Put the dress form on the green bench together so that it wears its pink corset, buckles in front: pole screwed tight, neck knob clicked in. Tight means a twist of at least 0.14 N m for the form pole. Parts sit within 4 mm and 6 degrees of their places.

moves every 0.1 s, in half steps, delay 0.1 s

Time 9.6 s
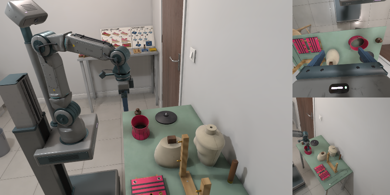C529 R470617443500600500489500599110e386547466

hold
R500496500
R500486500e500486500
R500470500e500468500
R500456500e500456500
R500448500e500456500
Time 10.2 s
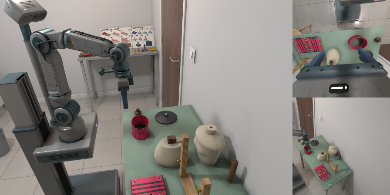C529 R471613443500600500489500599110e386544466

R500448500e500458500
R500454500e500458500
R500458500e500458500
R500460500e500458500
R500458500e500458500
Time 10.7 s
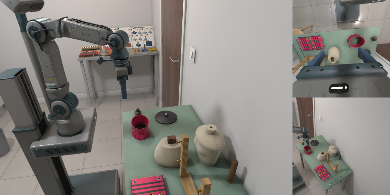C529 R470600443500600500489500599110e386533466

R500456500e500458500
R500458500e500458500
R500462500e500458500
R500464500e500458500
R500470498e502458500
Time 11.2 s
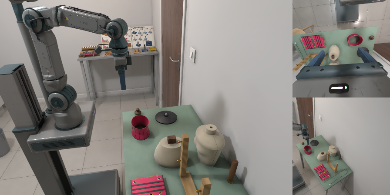C529 R470589443500600500489500599110e386522466

R500482500e502470500
R500494500
hold
hold
hold
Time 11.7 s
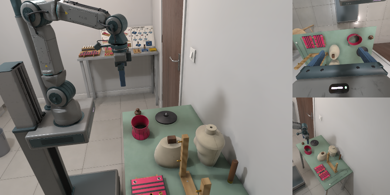C529 R471586443500600500489500599110e386516466

hold
B501500495
B502500482
B504500463
R500500498 B506500446
B508500436
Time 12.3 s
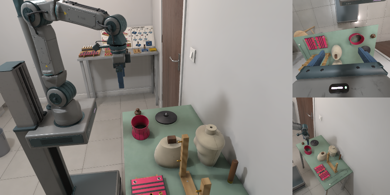C529 R470586437500600500495500600110e387516466

R500500498 B509499431
B508499431
B507500436
B506500448
B505500464
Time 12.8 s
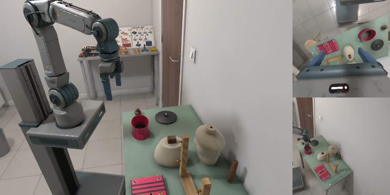C529 R464586413500600500519500598110e390516462

B503500482
B507500496
R500500502 B520500501
B536500501
B545500500
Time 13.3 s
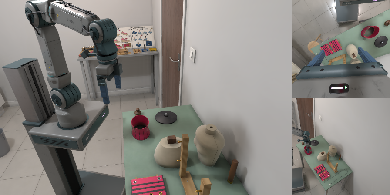C529 R467586408500600500524500597110e394516460

R504500499 B544500500
B533500500
B517500500
hold
hold
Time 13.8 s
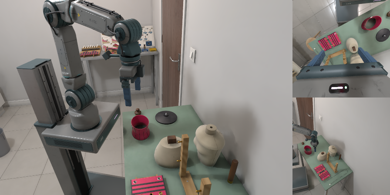C529 R484586404500600500524500597110e412516455

hold
hold
hold
hold
hold
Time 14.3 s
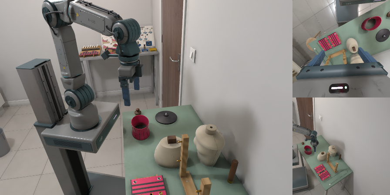C529 R483586404500600500524500597110e412516455

hold
R513508497500498498460
R528520494499496498460
R556538489499492496460
R575552487498488493479
R588562484498486491500
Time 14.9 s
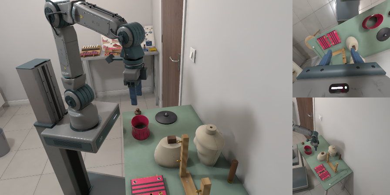C529 R489590403502600500521500598061e417516453

R591562483498486489500
R593562483498486489500
R595562482498484489500
R595562482498484489500
R595560482500486490500
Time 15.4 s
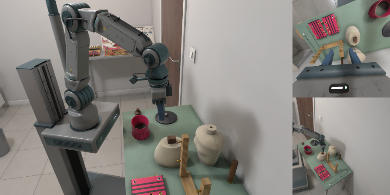C529 R513607399509600499508500600050e436520444

R595558482501486488500
R597558482499486487500
R597556480498486489500
R597556480500486490500
R598554478501486488500
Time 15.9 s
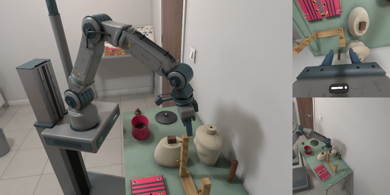C529 R538622394518598501495500600050e456530434

R598550476501486488500
R600548479500484490500
R600550479500484490500
R597556480503486488500
R591562483503486488500
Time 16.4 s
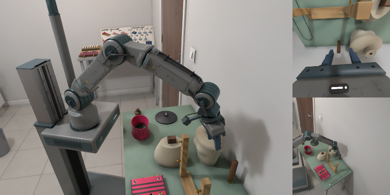C529 R563636388526597505482499598050e474548423

R579570490500486490500
R563572497500488490500
R541558502
R520540501501498496500
R508518502
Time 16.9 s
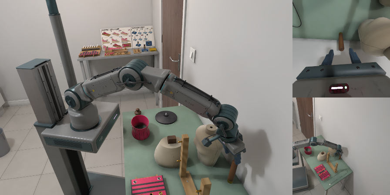C529 R581654386532594510471499596050e487570416

hold
hold
hold
R505518503
R511536505
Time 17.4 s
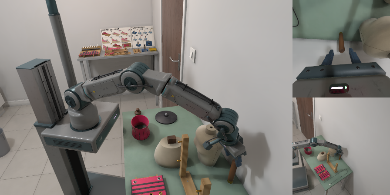C529 R582656387532594510471499596050e487571416

R517552506
R519554507
R515546506
R510530502
R504512501
